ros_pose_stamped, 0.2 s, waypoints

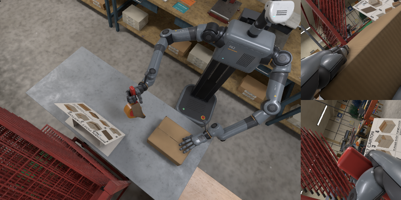R 679 -473 356, 87 41 27, 47 -86 -19, 24, tips 17 -7 123, 24 34 76, 6 33 75, -12 29 72. L 668 -40 51, 35 -25 -90, -73 54 -43, 27, tips 52 -105 74, 33 -143 96, 6 -153 101, -22 -145 97. Base. Camera 1035 -256 1299, -40 -12 -91, -42 90 7
right_pose: {position: {x: 0.6788, y: -0.4731, z: 0.3562}, orientation: {x: -0.598, y: -0.074, z: -0.758, w: 0.250}}
right_gripper: {position: 0.0238}
right_thumb: {thumb_x: 0.0173, thumb_y: -0.0070, thumb_z: 0.1234}
right_index: {index_x: 0.0236, index_y: 0.0340, index_z: 0.0755}
right_middle: {middle_x: 0.0056, middle_y: 0.0326, middle_z: 0.0745}
right_ring: {ring_x: -0.0120, ring_y: 0.0291, ring_z: 0.0715}
left_pose: {position: {x: 0.6677, y: -0.0404, z: 0.0512}, orientation: {x: -0.439, y: 0.871, z: -0.195, w: 0.100}}
left_gripper: {position: 0.0265}
left_thumb: {thumb_x: 0.0519, thumb_y: -0.1047, thumb_z: 0.0739}
left_index: {index_x: 0.0333, index_y: -0.1426, index_z: 0.0962}
left_middle: {middle_x: 0.0056, middle_y: -0.1529, middle_z: 0.1015}
left_ring: {ring_x: -0.0219, ring_y: -0.1446, ring_z: 0.0971}
base: {forward: 0.0000, left: 0.0000, turn_left: 0.000}

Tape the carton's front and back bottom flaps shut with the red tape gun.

right_pose: {position: {x: 0.6896, y: -0.4846, z: 0.3562}, orientation: {x: -0.593, y: -0.028, z: -0.775, w: 0.217}}
right_gripper: {position: 0.0244}
right_thumb: {thumb_x: 0.0174, thumb_y: -0.0073, thumb_z: 0.1229}
right_index: {index_x: 0.0236, index_y: 0.0347, index_z: 0.0725}
right_middle: {middle_x: 0.0056, middle_y: 0.0342, middle_z: 0.0717}
right_ring: {ring_x: -0.0119, ring_y: 0.0296, ring_z: 0.0680}
left_pose: {position: {x: 0.6661, y: -0.0384, z: 0.0415}, orientation: {x: -0.440, y: 0.876, z: -0.177, w: 0.091}}
left_gripper: {position: 0.0123}
left_thumb: {thumb_x: 0.0510, thumb_y: -0.1057, thumb_z: 0.0738}
left_index: {index_x: 0.0323, index_y: -0.1386, index_z: 0.1012}
left_middle: {middle_x: 0.0046, middle_y: -0.1468, middle_z: 0.1075}
left_ring: {ring_x: -0.0219, ring_y: -0.1420, ring_z: 0.0996}
